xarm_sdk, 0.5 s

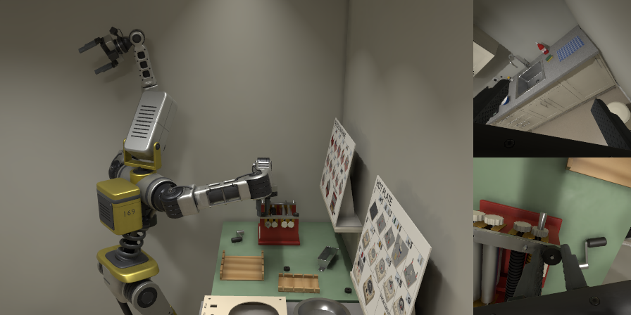R 469 -203 1001, 0 1 -100, -97 22 1, 24. L -21 277 1624, -78 47 -42, 59 31 -75, 110. Base. Camera -745 -1627 1806, 58 76 -29, 79 -61 -1
right.set_servo_cartesian([468.9, -203.4, 1001.4, 179.7, 0.5, -102.8])
right.set_gripper_position(184)
left.set_servo_cartesian([-21.3, 276.6, 1624.4, -119.3, -31.1, 75.3])
left.set_gripper_position(850)
base.move(0.0, 0.0, 0.0)

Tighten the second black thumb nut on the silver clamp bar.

right.set_servo_cartesian([469.0, -203.3, 1001.4, 179.7, 0.5, -103.1])
right.set_gripper_position(284)
left.set_servo_cartesian([-21.3, 276.7, 1624.4, -119.2, -31.1, 75.3])
